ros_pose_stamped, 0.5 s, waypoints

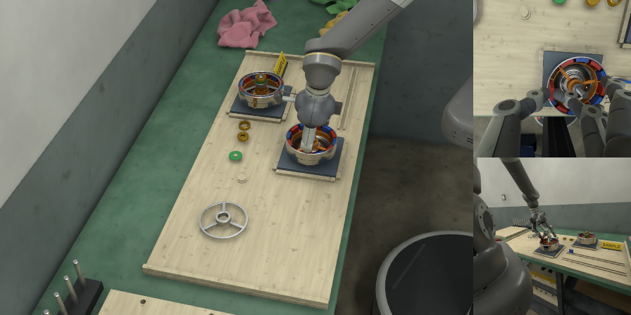R 429 341 117, 13 -2 -99, 39 -92 7, 2, tips 0 -15 175, 30 94 176, 0 10 177, -30 94 176. Camera -224 1376 1174, 49 -56 -67, -78 -62 -6
pose: {position: {x: 0.4287, y: 0.3407, z: 0.1171}, orientation: {x: 0.977, y: 0.203, z: 0.061, w: 0.023}}
gripper: {position: 0.0021}
thumb: {thumb_x: 0.0000, thumb_y: -0.0149, thumb_z: 0.1747}
index: {index_x: 0.0303, index_y: 0.0945, index_z: 0.1761}
middle: {middle_x: 0.0000, middle_y: 0.0104, middle_z: 0.1773}
ring: {ring_x: -0.0303, ring_y: 0.0944, ring_z: 0.1761}

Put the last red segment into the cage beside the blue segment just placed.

pose: {position: {x: 0.4267, y: 0.3397, z: 0.1011}, orientation: {x: 0.977, y: 0.203, z: 0.061, w: 0.023}}
gripper: {position: 0.0000}
thumb: {thumb_x: 0.0000, thumb_y: 0.0069, thumb_z: 0.1639}
index: {index_x: 0.0303, index_y: 0.0942, index_z: 0.1762}
middle: {middle_x: 0.0000, middle_y: -0.0233, middle_z: 0.1572}
ring: {ring_x: -0.0303, ring_y: 0.0946, ring_z: 0.1758}
